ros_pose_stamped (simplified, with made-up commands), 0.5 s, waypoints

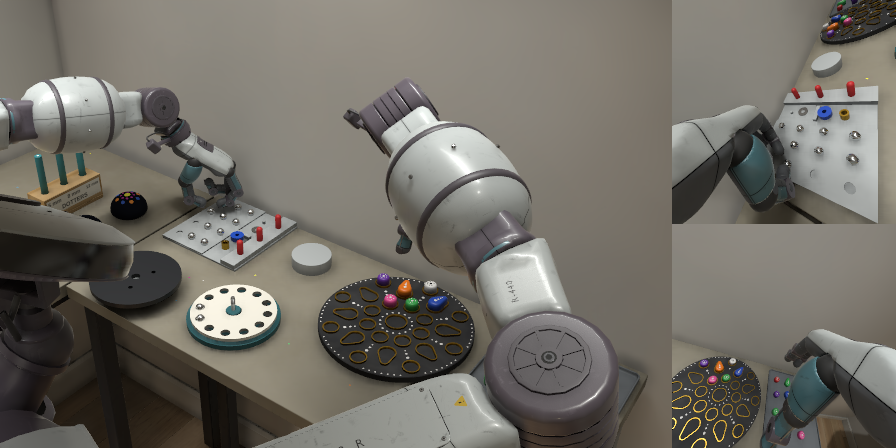R 791 27 279, 0 0 -100, 100 0 0, 119, tips 21 -14 152, 30 130 154, 6 130 155. L 731 656 23, -6 3 -100, -88 46 7, 8, tips 24 -37 133, 26 -78 135, 9 -54 93. Camera 20 -719 962, 51 67 -54, 80 -60 2
right_pose: {position: {x: 0.7907, y: 0.0272, z: 0.2791}, orientation: {x: -0.707, y: -0.707, z: 0.000, w: 0.000}}
right_gripper: {position: 0.1190}
right_thumb: {thumb_x: 0.0213, thumb_y: -0.0135, thumb_z: 0.1519}
right_index: {index_x: 0.0299, index_y: 0.1296, index_z: 0.1536}
right_middle: {middle_x: 0.0057, middle_y: 0.1303, middle_z: 0.1545}
left_pose: {position: {x: 0.7312, y: 0.6563, z: 0.0226}, orientation: {x: 0.517, y: -0.855, z: -0.029, w: 0.016}}
left_gripper: {position: 0.0082}
left_thumb: {thumb_x: 0.0240, thumb_y: -0.0375, thumb_z: 0.1333}
left_index: {index_x: 0.0261, index_y: -0.0783, index_z: 0.1352}
left_middle: {middle_x: 0.0088, middle_y: -0.0539, middle_z: 0.0928}

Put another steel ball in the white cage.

left_pose: {position: {x: 0.7294, y: 0.6529, z: 0.0063}, orientation: {x: 0.519, y: -0.854, z: -0.033, w: 0.019}}
left_gripper: {position: 0.0081}
left_thumb: {thumb_x: 0.0240, thumb_y: -0.0374, thumb_z: 0.1333}
left_index: {index_x: 0.0259, index_y: -0.0783, index_z: 0.1350}
left_middle: {middle_x: 0.0088, middle_y: -0.0540, middle_z: 0.0927}
